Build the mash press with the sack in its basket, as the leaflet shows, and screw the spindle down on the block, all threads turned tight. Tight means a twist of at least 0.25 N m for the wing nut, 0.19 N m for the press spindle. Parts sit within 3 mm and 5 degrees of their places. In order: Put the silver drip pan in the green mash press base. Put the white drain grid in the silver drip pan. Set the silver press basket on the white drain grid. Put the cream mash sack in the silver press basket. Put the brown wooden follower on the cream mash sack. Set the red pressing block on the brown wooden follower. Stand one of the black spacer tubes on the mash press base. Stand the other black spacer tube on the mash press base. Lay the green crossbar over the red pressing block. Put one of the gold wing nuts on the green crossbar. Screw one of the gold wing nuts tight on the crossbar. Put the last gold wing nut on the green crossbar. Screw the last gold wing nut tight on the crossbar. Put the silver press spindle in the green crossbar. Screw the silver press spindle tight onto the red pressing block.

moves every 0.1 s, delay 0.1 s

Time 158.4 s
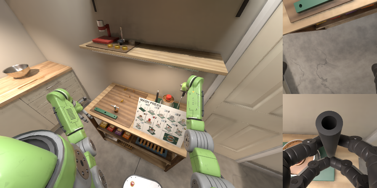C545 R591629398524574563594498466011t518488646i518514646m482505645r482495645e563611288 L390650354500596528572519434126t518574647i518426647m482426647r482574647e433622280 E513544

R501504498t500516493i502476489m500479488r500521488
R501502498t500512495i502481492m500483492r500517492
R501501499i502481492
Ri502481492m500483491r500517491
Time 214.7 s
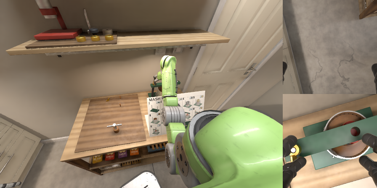C544 R540619411503590544600501491090t518447647i518553647m482553647r482455647e538600315 L335650251481596521598519498126t518574647i518426647m482426647r482574647e415623224 E472544

R486500507r500493499
R490500511r500491499
R494499515r500489499
R501499516r500488499
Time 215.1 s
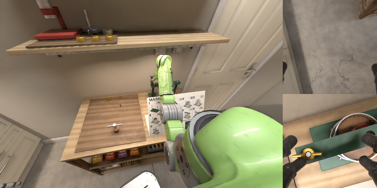C544 R535620414503590543600500492090t518447647i518553647m482553647r482453647e536598317 L335650252482596521598519498126t518574647i518426647m482426647r482574647e415623225 E472544

R507500515r500491499
R512500512r500496500
R516499507
R515499501r500503501
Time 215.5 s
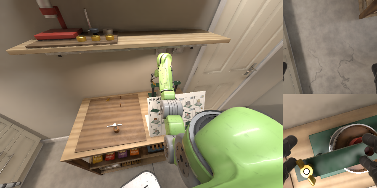C545 R538620420503590543600500492090t518447647i518553647m482553647r482440645e537596322 L336650251482596521598519498126t518574647i518426647m482426647r482574647e415623224 E472544

R511499497r500506501
R508499497r500508501
R505500497r500509501
Rr500510501
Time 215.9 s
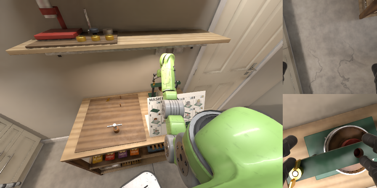C545 R542620420503590544600500492090t518447647i518553647m482553647r482440646e539596322 L335650251482596521598519498126t518574647i518426647m482426647r482574647e415623224 E472544

R502499498r500510501
Rr500510501
Rr500509501
Rr500509501
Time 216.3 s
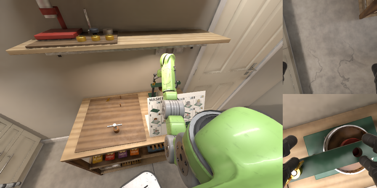C545 R542620420503590544600500492090t518447647i518553647m482553647r482445646e539596322 L336650251482596521598519498126t518574647i518426647m482426647r482574647e415623224 E472544

Rr500509501
hold
hold
hold
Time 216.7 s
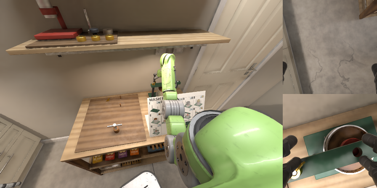C545 R542620420503590544600500492090t518447647i518553647m482553647r482447647e539596322 L336650251482596521598519498126t518574647i518426647m482426647r482574647e415623224 E472544

hold
hold
R500491499499501500500t500505500i500495500m500494500r500501500
R497484499497504501500t500511500i500489500m500489500r500499500
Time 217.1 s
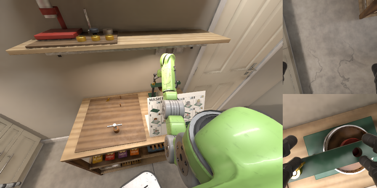C545 R542620419504590544600500491090t518447647i518553647m482553647r482448647e539596322 L336650251482596521598519498126t518574647i518426647m482426647r482574647e415623224 E472544

R492487497495510503500t500511500i500488500m500488500
R488496495492516505500t500508500i500488500m500488500
R485501493488522506500t500505500i500488500m500488500
R482501493485527508500t500504500i500488500m500488500
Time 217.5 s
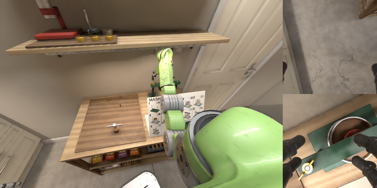C544 R538616418506594534596504472065t518459647i518540647m482539647r482447647e537590326 L335650251481596521598519498126t518574647i518426647m482426647r482574647e415623224 E472544

R480502492484529508500t500506500i500488500m500488500
R481502492484529508500t500510500i500488500m500488500
R484501492486526507500t500512500i500488500m500489500
R488501494490520506500t500512500i500495500m500495500
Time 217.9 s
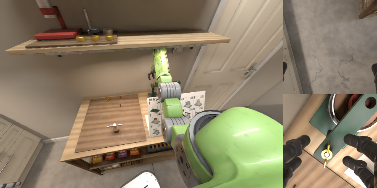C545 R530617414504600508575502433042t518467647i518526647m482525647r482447647e533578334 L336650251482596521598519498126t518574647i518426647m482426647r482574647e415623224 E472544

R494503496494511504500t500509500i500498500
R499504497t500507498i500488496m500487496r500515500e500504503
R501506498t500502500i500497500m500498500r500501500
R501509499t500503500r500505499
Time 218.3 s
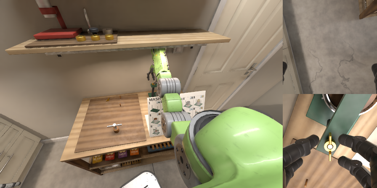C545 R527618413500600500564500423022t518479646i518517645m482516645r482453647e533574338 L335649251482596521598519498126t518574647i518426647m482426647r482574647e415622224 E472544

R501507499m500504502r500505500
R501505499r500511500
Ri500501500r500512500
Rr500512500
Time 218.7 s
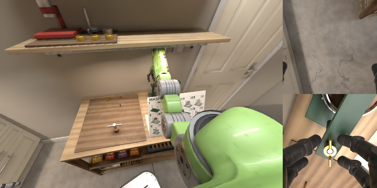C545 R527621413500600500564500424021t518481646i518518647m482519647r482460647e533577338 L335649251482596521598519498126t518574647i518426647m482426647r482574647e415623224 E472544

Rr500512500
Rr500512500
Rt500503500i500498500m500497500r500506500
R500500498500502500500t500504500i500495500m500494500r500506500
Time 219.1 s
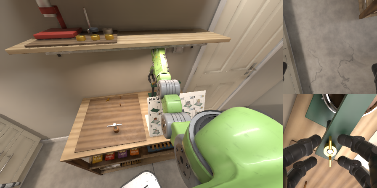C545 R527621413500600500564500424021t518481646i518519647m482519647r482474647e533577338 L335649251482596521598519498126t518574647i518426647m482426647r482574647e415623224 E472544

R500500497500504500500t500504500r500506500
Rt500504500i500495500m500494500
Rt500504501i500495500m500494500r500506500
Rt500504501i500495500m500494500r500506500
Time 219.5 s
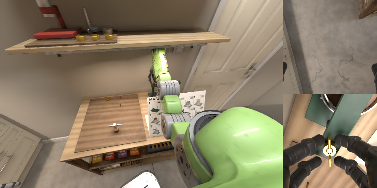C545 R527622413500600500562500421011t518486646i518513647m482513647r482480647e533577338 L335649251482596521598519498126t518574647i518426647m482426647r482574647e415623224 E472544

R501499499500504500500t500505500i500495500m500494500r500506500
R501499499500525500500t500506500i500495500m500494500r500506500
R501499499500546500500t500504500i500495500m500499500r500506500
R500500498500555500500t500501500i500498500m500499499r500506500
